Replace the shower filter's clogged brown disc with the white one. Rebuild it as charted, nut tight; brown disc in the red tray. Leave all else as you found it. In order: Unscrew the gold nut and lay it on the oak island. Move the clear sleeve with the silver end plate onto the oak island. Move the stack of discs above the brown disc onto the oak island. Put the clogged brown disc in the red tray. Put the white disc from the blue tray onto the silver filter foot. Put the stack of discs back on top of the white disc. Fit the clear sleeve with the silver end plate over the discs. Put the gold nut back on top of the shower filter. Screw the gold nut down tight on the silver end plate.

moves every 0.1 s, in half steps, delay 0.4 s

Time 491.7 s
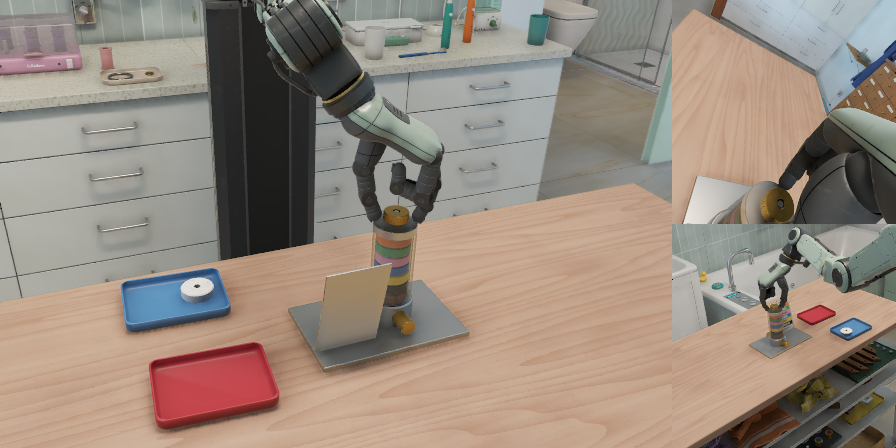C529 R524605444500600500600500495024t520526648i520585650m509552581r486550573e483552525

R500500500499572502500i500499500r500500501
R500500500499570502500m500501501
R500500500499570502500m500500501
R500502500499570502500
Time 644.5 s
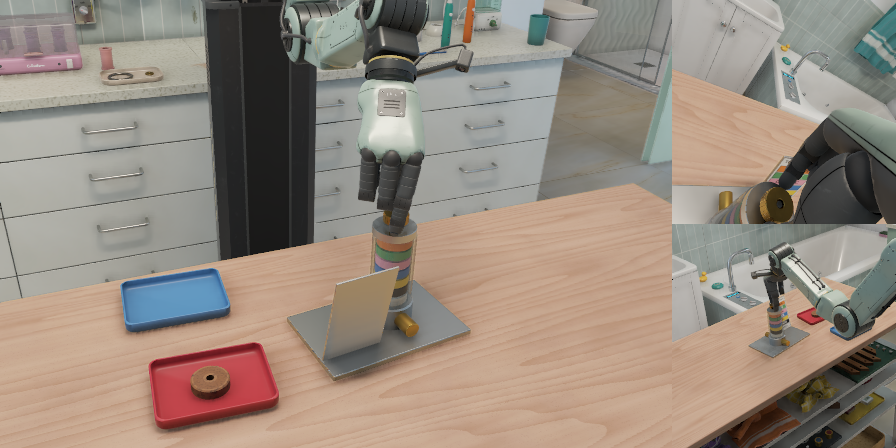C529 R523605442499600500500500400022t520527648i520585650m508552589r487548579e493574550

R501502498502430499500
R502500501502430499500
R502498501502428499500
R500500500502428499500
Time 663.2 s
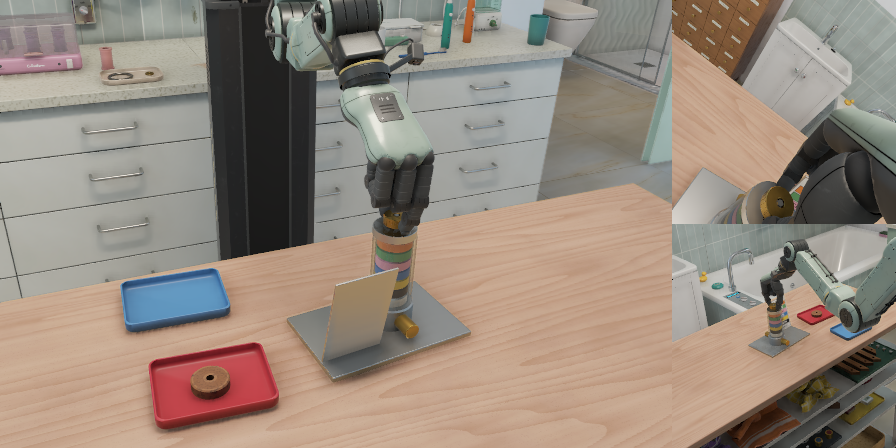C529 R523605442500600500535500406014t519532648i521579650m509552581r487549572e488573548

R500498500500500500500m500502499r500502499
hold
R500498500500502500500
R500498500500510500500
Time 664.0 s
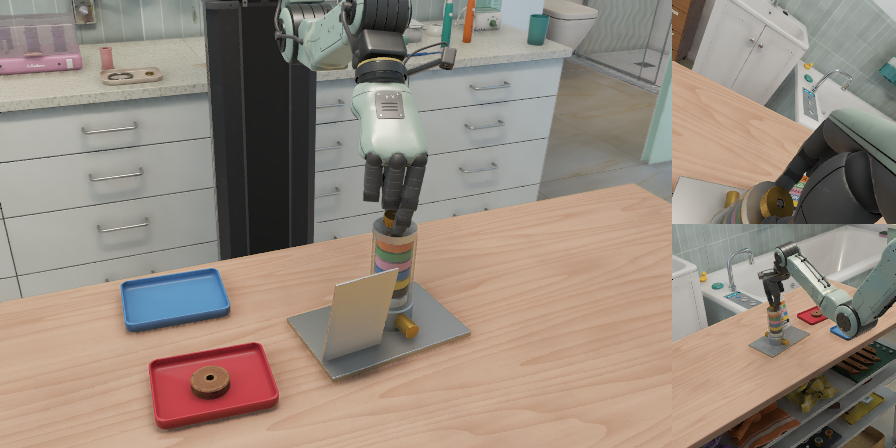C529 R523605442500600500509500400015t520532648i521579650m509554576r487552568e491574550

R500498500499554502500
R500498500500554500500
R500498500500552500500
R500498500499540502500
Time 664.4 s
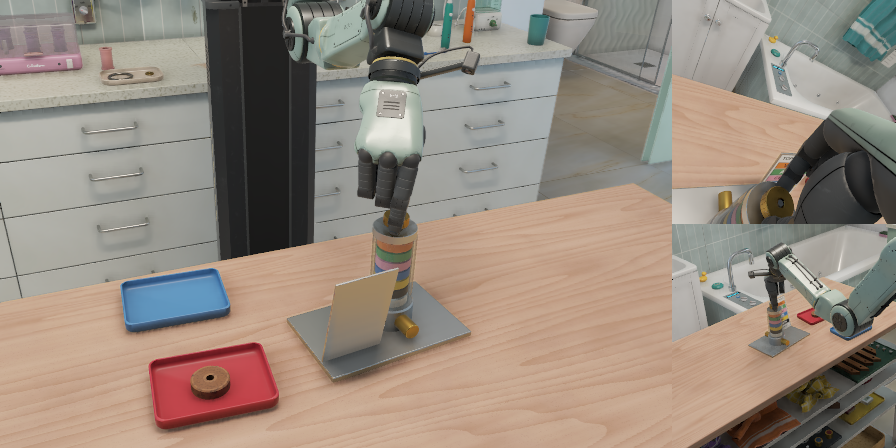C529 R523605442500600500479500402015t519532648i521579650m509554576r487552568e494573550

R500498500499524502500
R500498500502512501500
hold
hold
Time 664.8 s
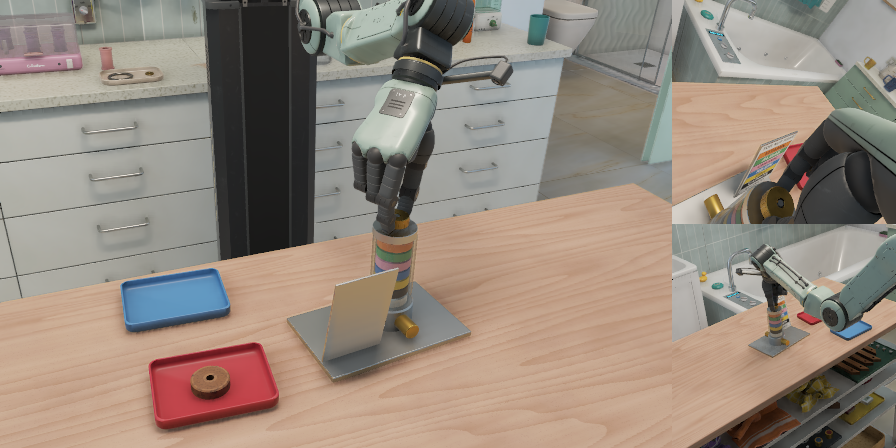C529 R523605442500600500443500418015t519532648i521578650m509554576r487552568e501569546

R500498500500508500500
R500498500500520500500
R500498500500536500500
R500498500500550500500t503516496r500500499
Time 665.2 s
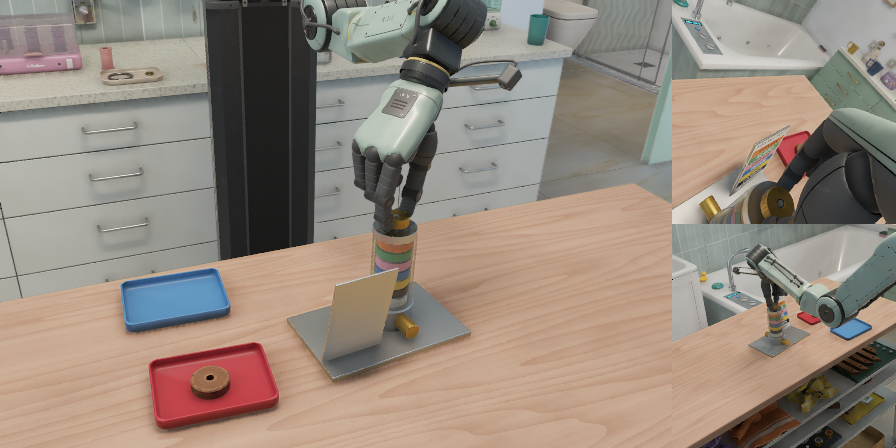C529 R523605442500600500437500423015t519533648i521579650m509554576r487552568e503566544

R500498500499554502500
R500498500500554500500
R500498500500550500500
R500498500502548501500
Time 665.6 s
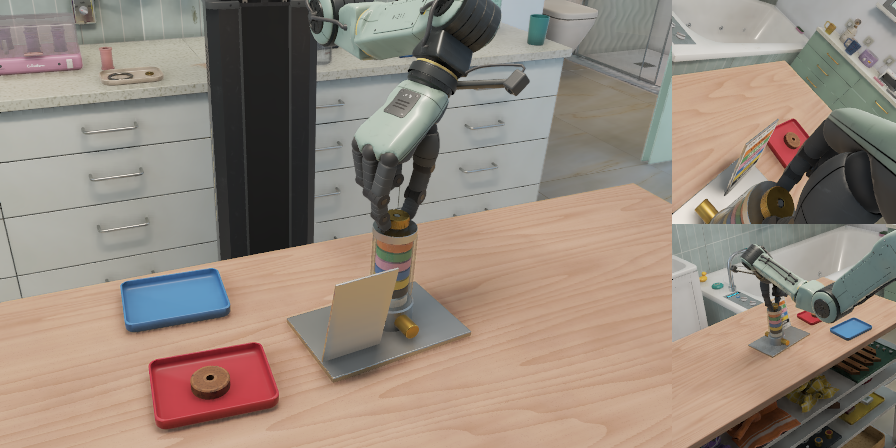C529 R523605442500600500422500437015t519532648i521579650m509554576r487552568e505563541

R500498500502538501500
R498498499500526500500
R498498499500514500500
hold
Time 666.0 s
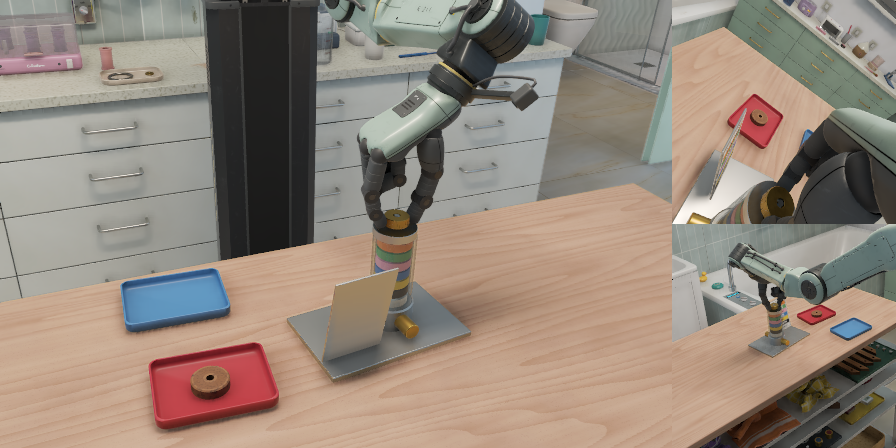C529 R523605442500600500404500473015t520533648i521579650m509554576r487552567e511551533

hold
Rt502514496i502486496
R500498500500498500500t501507499i501494499
R498498499500496500500t500499500i500501500
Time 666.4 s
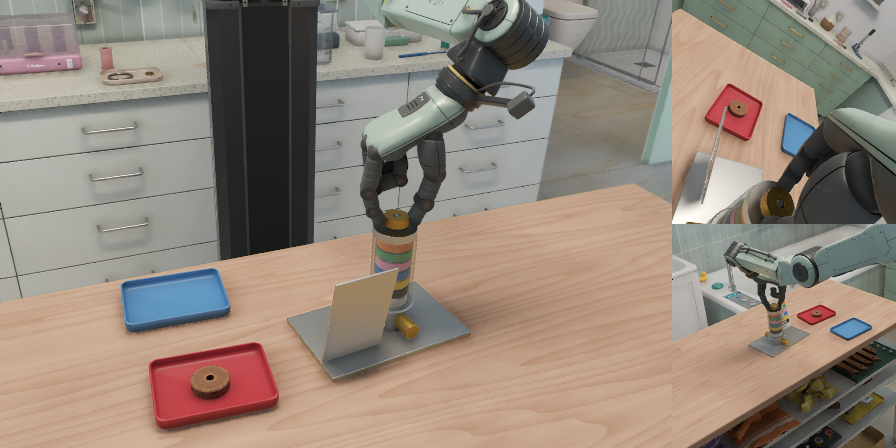C529 R523605442500600500401500490015t520533648i521579650m509554576r487552567e514540526

R498498499500494500500
R500498500500490500500i500501500
R500500500500482500500t500500499i500501500
R500502500500470500500t500499500i500502500
R500500500500458500500t500497500i500503500
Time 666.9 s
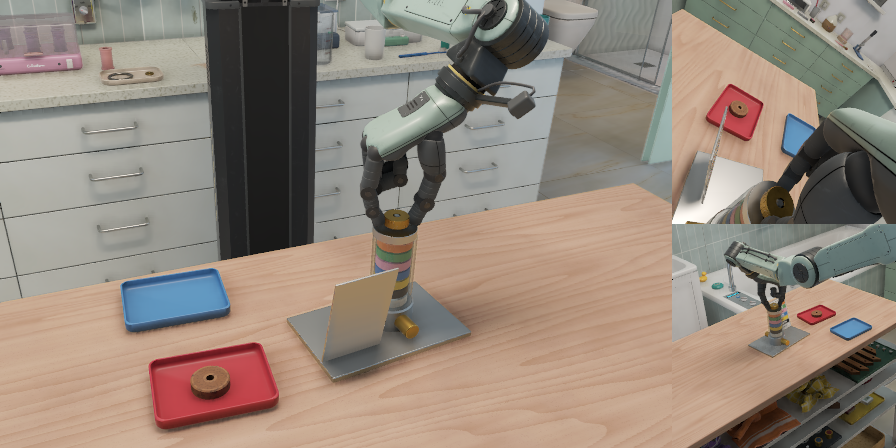C529 R523605442500600500401500488016t520531649i520579650m509554576r487552567e514541527

R499500502500452500500
R499500502500450500500i500503500m500499505r500498505
R500502500500442500500i499502500m500498509r500497508
R501502498500432500500m500498509r500497508
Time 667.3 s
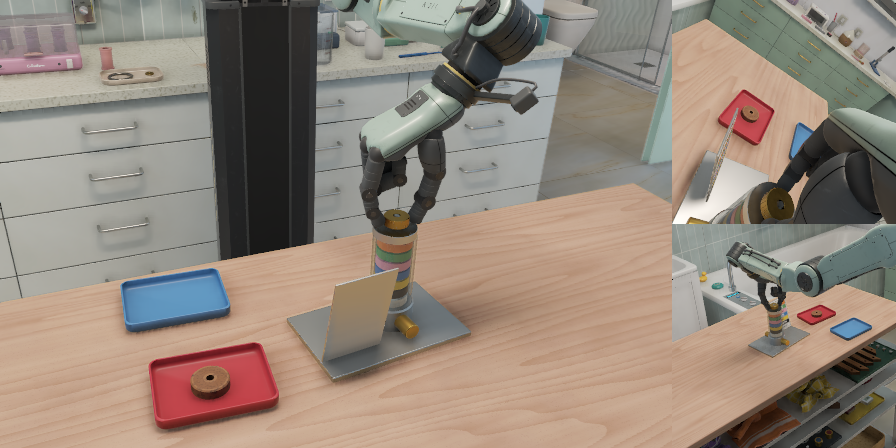C529 R523605442500600500403500474018t520530648i520581650m509554576r487552567e512548531

R498500499500426500500m499500507r500499507
R500500500499426498500m499500505r500500505
R500500500499426498500t499500500
R500500500501428498500m500500502
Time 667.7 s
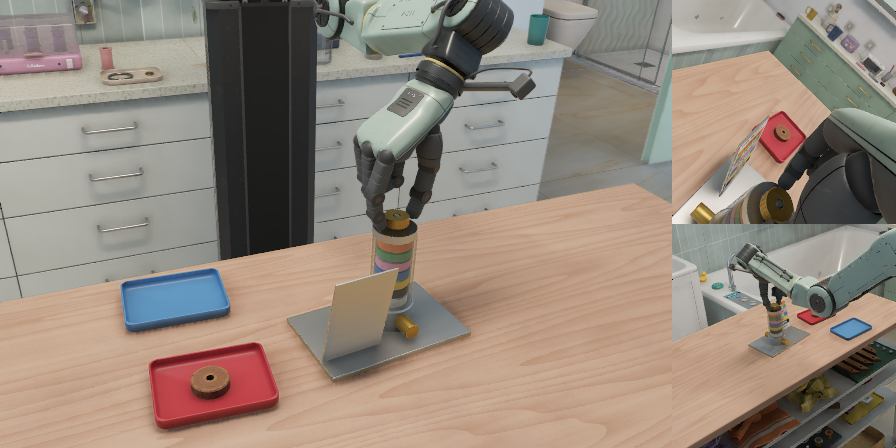C529 R523604442499600501422500438022t520528648i520584650m509553581r487550571e507561540

R501502498501430498500r500500501
R501502498501430498500m500501501
R500502500501432498500
R500500500501432498500
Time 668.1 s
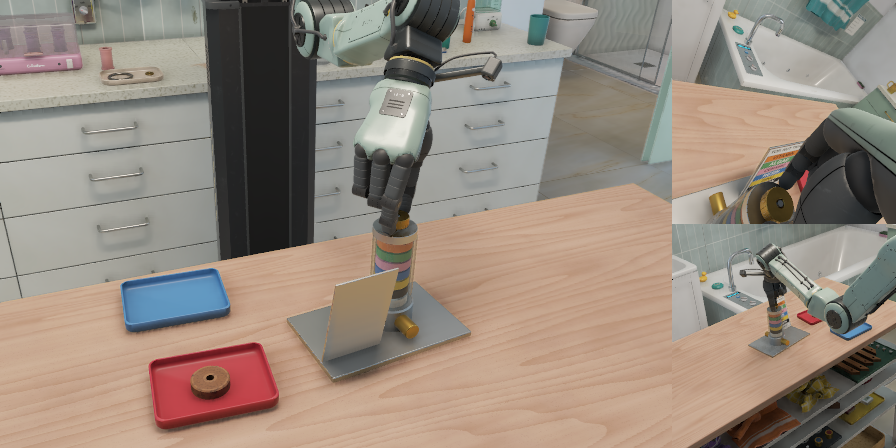C529 R523604442499600500468500405022t520527648i520585650m508552588r487548579e497571548

R502500501501432498500
R502500499501438498500
R501500498501454498500
R500500500502472499500
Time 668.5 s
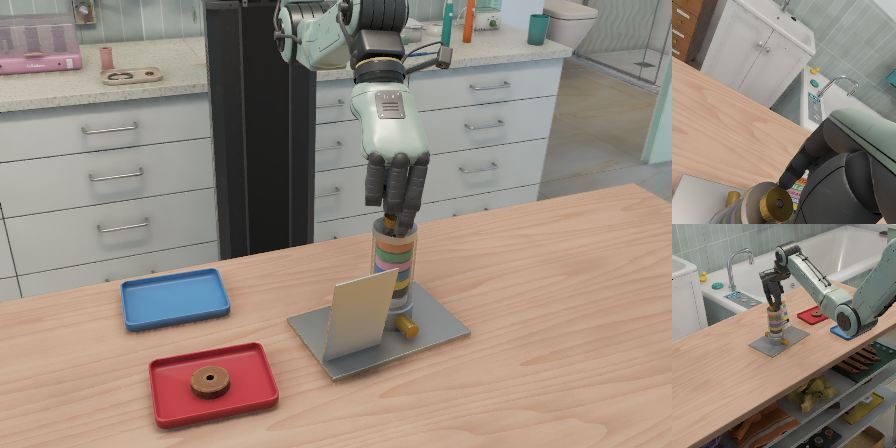C529 R523605442499600500521500402022t519527648i520585650m508552589r487548580e490574549

R499500502502488499500
R500500500
hold
hold
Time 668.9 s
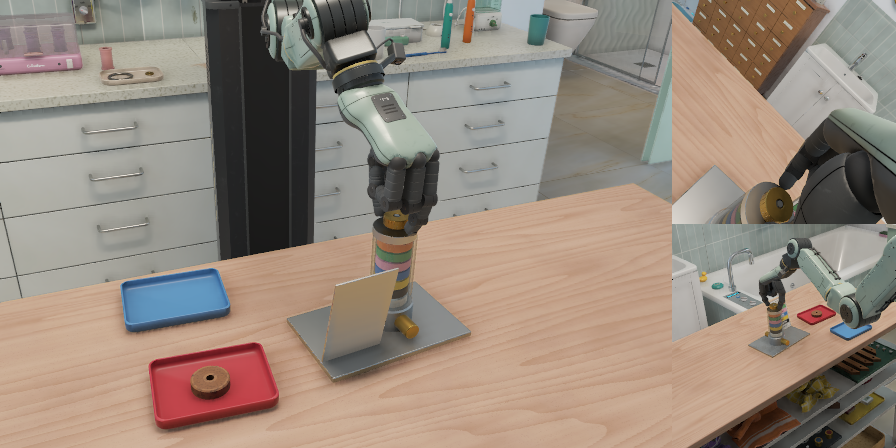C529 R523604442499600499562500421022t519527648i520585650m508552589r487548580e486571544

R502500501500502500500t500502500i500497500
Rt500504500i500495500
R500500500500502500500t500504500i500495500
R500500500500504500500t500504500i501494500
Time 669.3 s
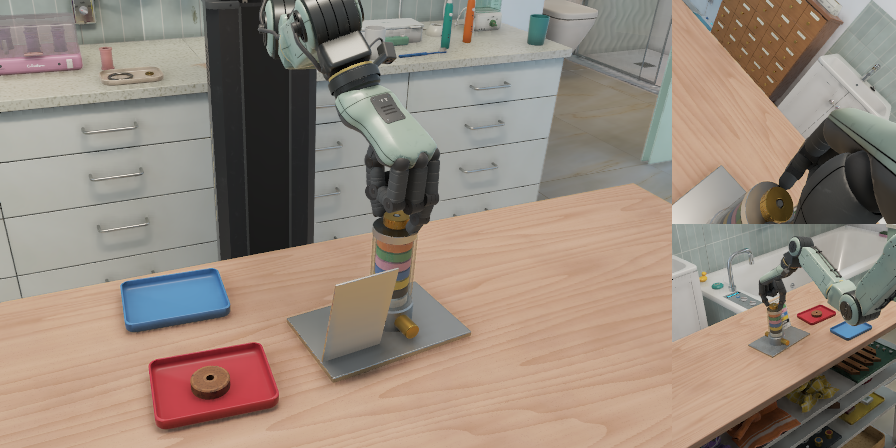C529 R523605442500600500566500425022t519527648i520585650m508552589r487548580e485570543

R500500500500504500500t500499500i501494500
R500500500500504500500t501500500i500498500
R500500500500508500500t501507499i501493498m500500499r500500499
R500500500500514500500t501514497i501488496m500500496r500500496
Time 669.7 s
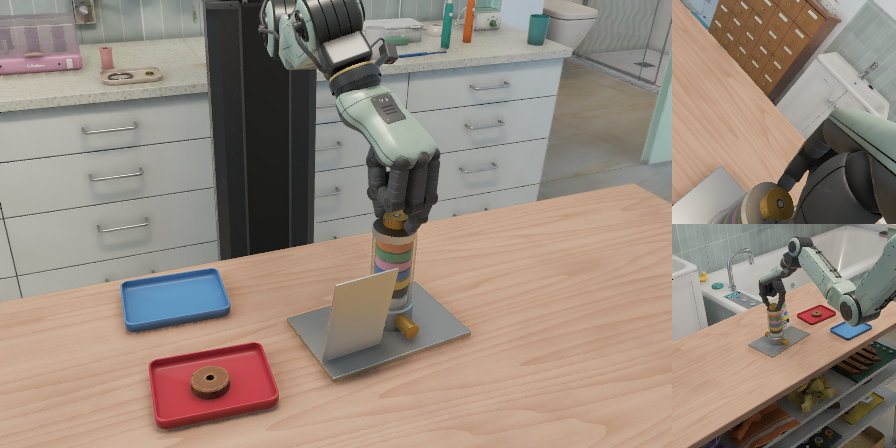C529 R523605442500600500565500424017t519530649i520581650m508553589r487548580e485570543

R499500502500530500500t501518496i502484495
R498500501500546500500t502517496i502486496m500500496r500500496
R500498500500554500500t503517496i502485496m500500496r500500497
R500498500499556502500m500500496r500500497
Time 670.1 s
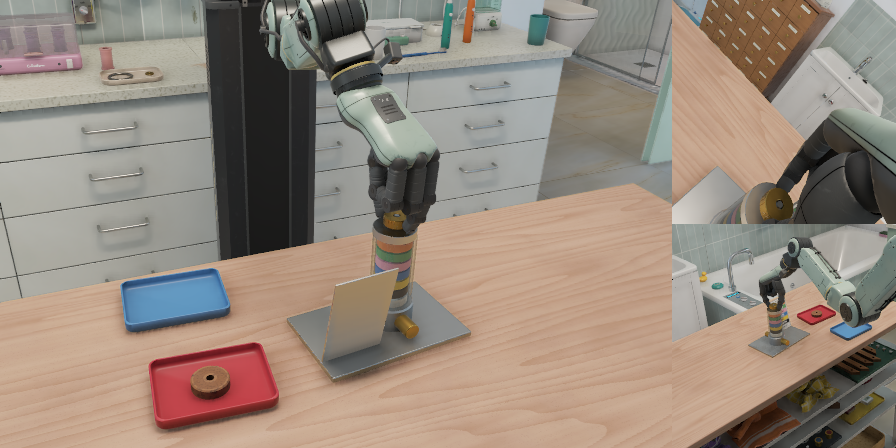C529 R523605442500600500560500420016t519530649i521578650m508553589r487549579e485571544

R500500500499554502500m500500496r500500497
R500500500499550502500m500500496r500501497
R498498499500538500500
R500498500500524500500m500500497r500501497
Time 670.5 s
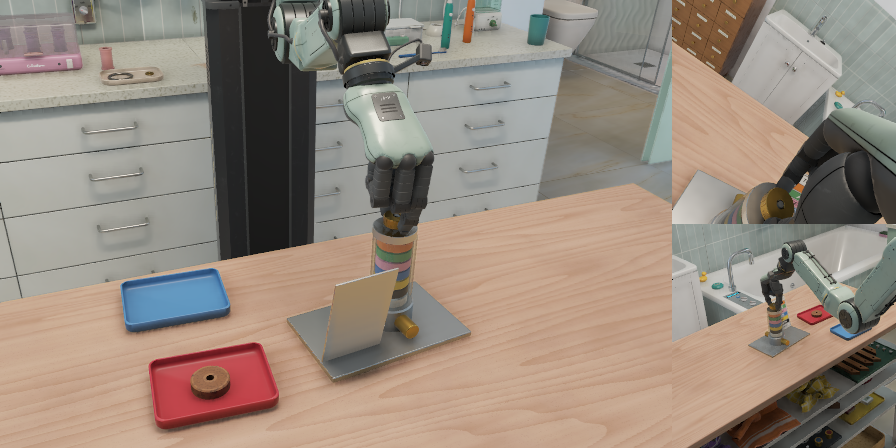C529 R523605442500600500529500404014t518532648i521577650m508553583r487549574e488573548

R500498500499512502500t504516496m500501497r500501497
hold
hold
R499500502500508500500t504517496m500500499r500502499
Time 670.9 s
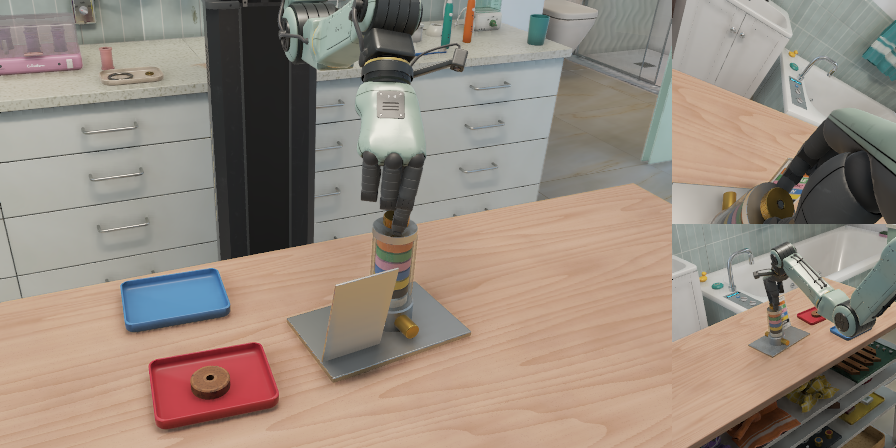C529 R523605442500600500496500400014t518532648i521577650m508553579r487550571e493573550

R499500502500520500500
R499498502500526500500
R500498500500528500500
R500500500500528500500
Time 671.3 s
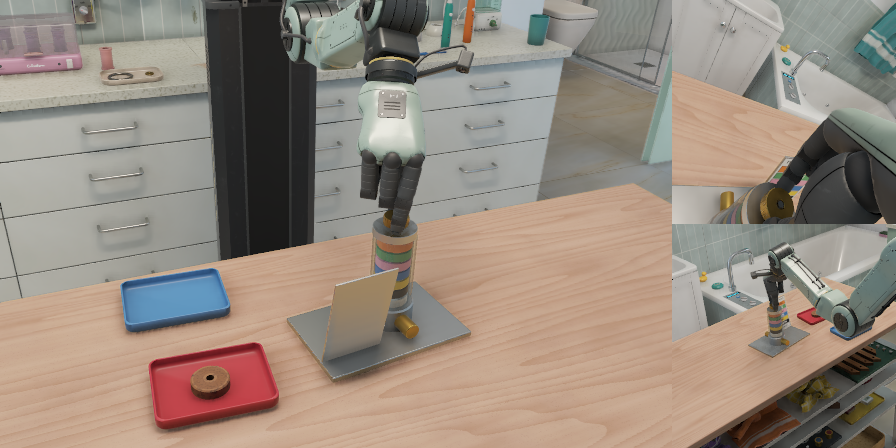C529 R523605442500600500492500400015t518532648i521577650m508554576r487550568e494573550

R499498502500528500500
R499498502500526500500
R500500500499520502500
Rt505516496
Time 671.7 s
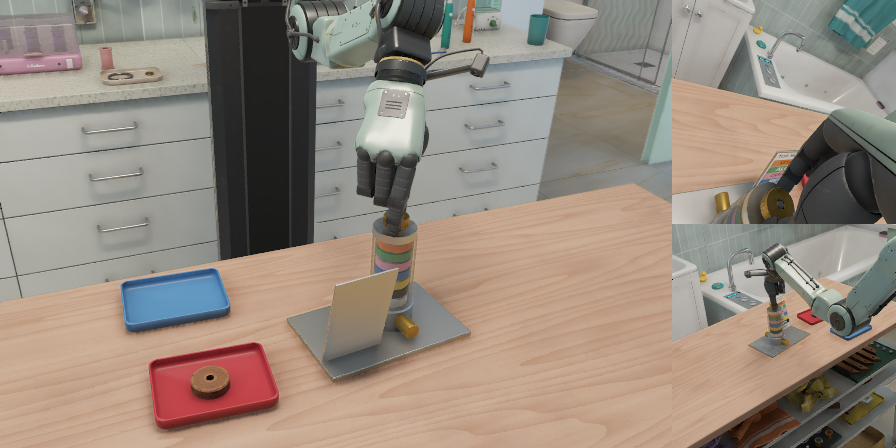C529 R523605442500600500472500404014t518532648i520578650m508554576r487552567e496572549

hold
hold
R498498501502512501500
R499498502502522501500
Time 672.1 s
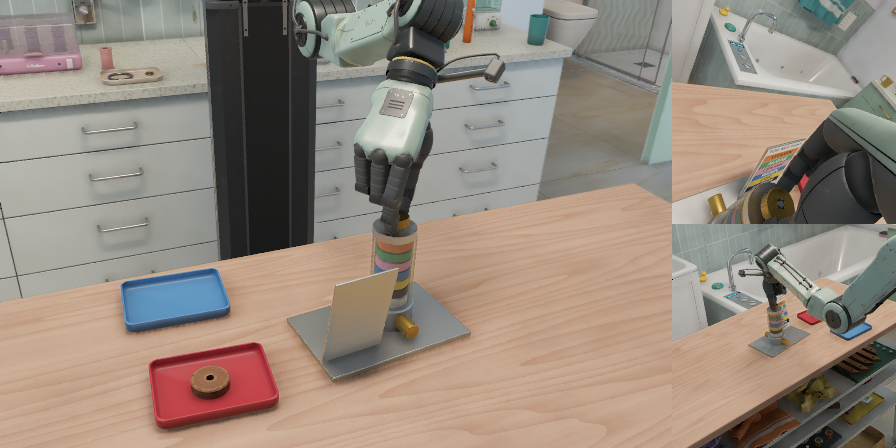C529 R523605442500600499457499410014t518533648i520578650m508554576r487552567e499570548

R500500500500526500500
R500498500500528500500
R500498500500528500500
R500498500500528500500t506516496
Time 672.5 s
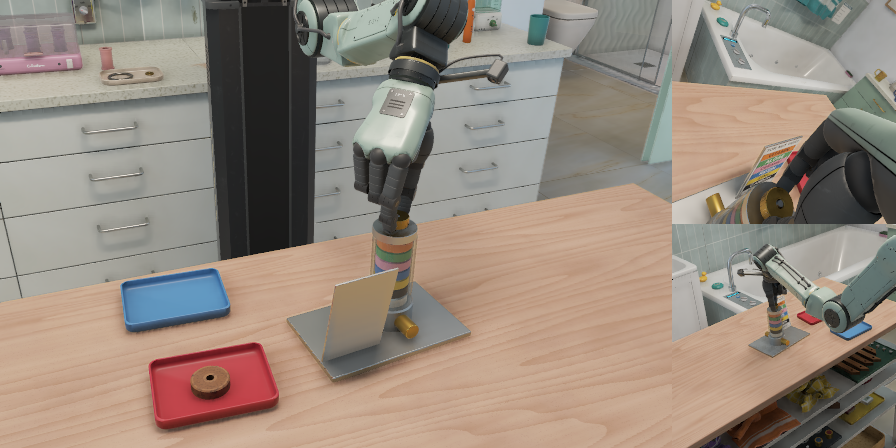C529 R523605442499600500451500413014t519532648i521577650m508554576r487552567e500569547

R499498502500526500500
R499498502500520500500
R500498500500510500500
hold
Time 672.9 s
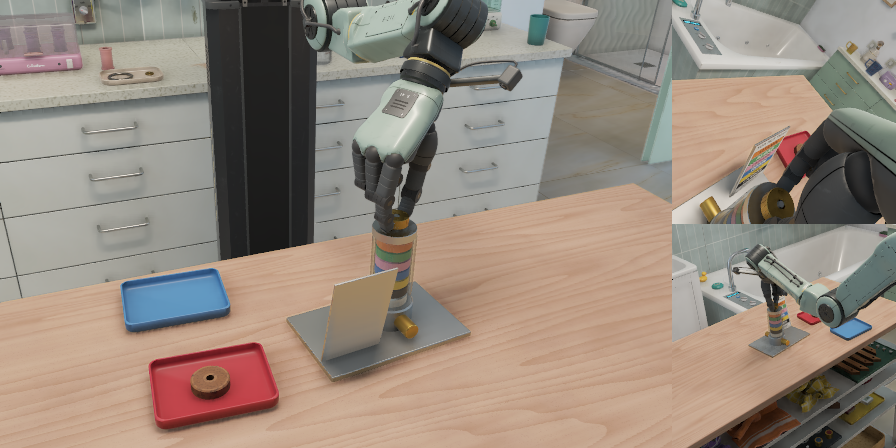C529 R523605442500600500434500425014t518532648i521577650m508554576r487552567e503566544

hold
Rt508516496
R500498500500504500500
R499498502500512500500
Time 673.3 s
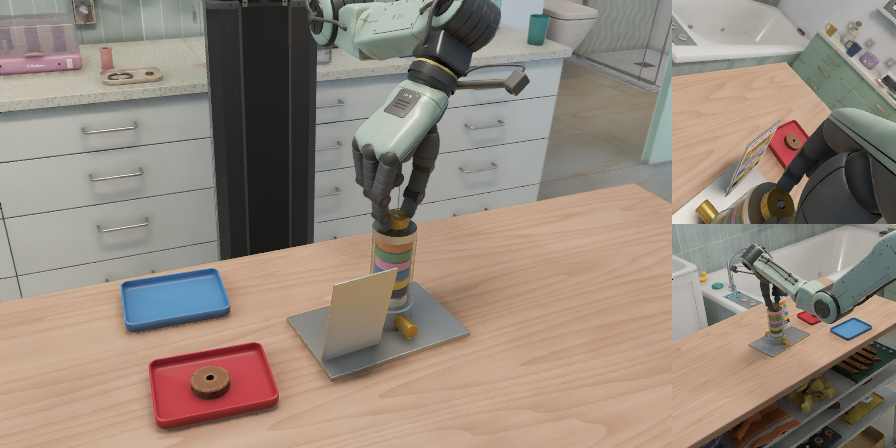C529 R523605442500600500426500433014t518532648i521577650m508554576r487552567e505563542

R499498502500520500500
R499498502500530500500
R499498502500538500500
R499498502502542501500
R500498500502542501500
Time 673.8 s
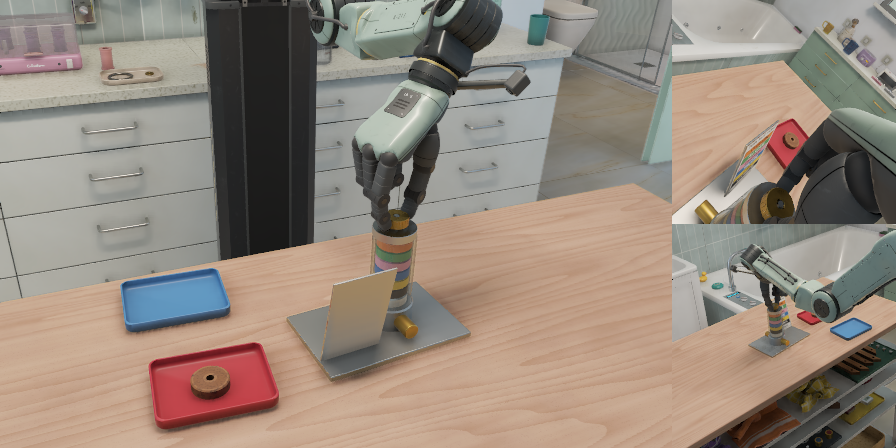C529 R523605442500600500424500435014t518532648i521577650m508554576r487552567e506562541

R500498500500542500500
R499498502500540500500t511517496
R499498502500532500500
R499498502500522500500
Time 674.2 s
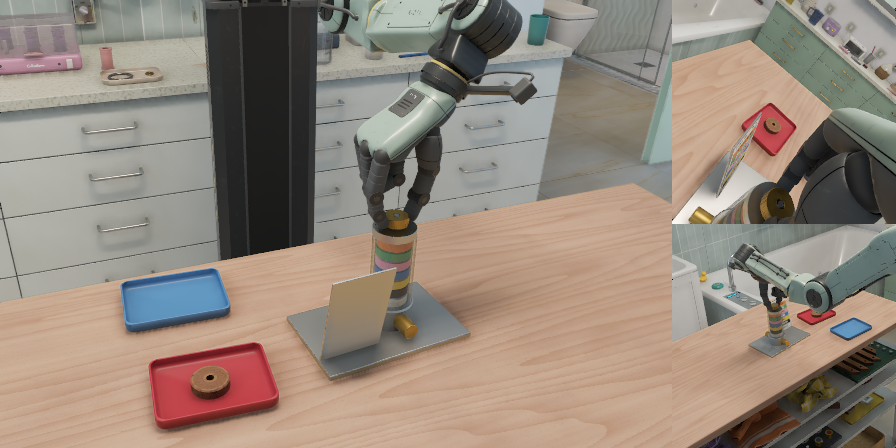C529 R523605442500600500409500457014t517532648i521577650m508554576r487552567e510555535

R499498502502512501500
hold
hold
Rt512517495i501487496
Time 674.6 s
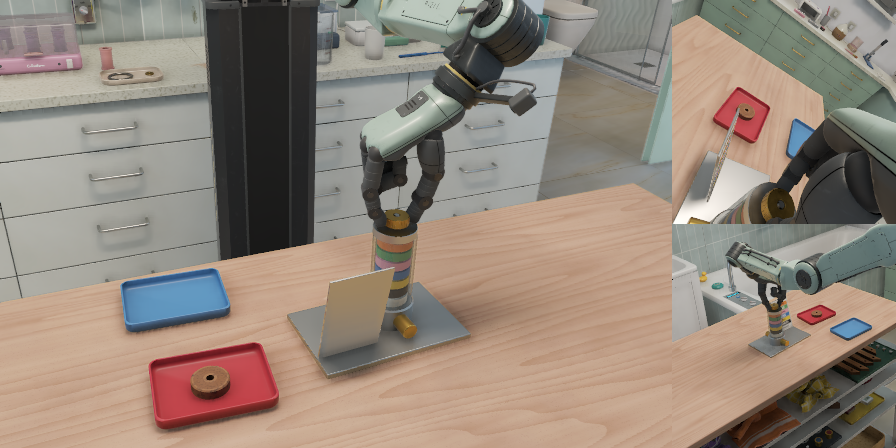C529 R523605442500600500401500484013t516533648i521576650m508554576r487552567e513543528

hold
hold
hold
hold
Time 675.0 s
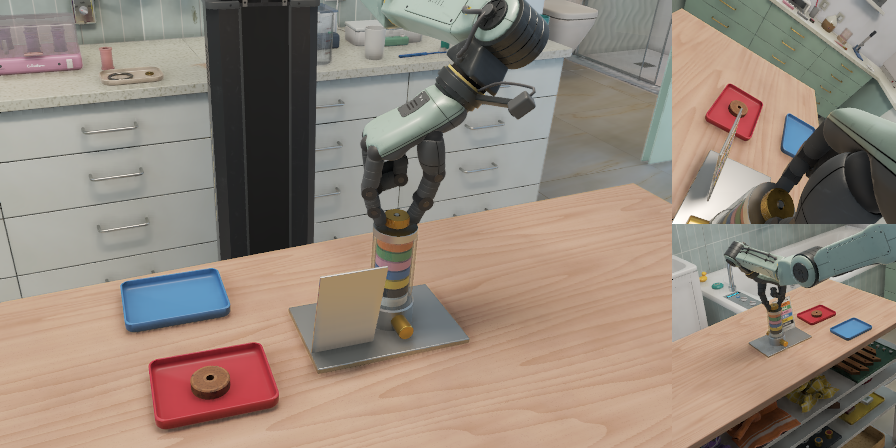C529 R523605442500600501401500489014t517532648i521577650m508554576r487552567e514540526

Rt506510498i501492498
Rt501502500i500499500
Rt500499500i500501500
R500498500500500500500
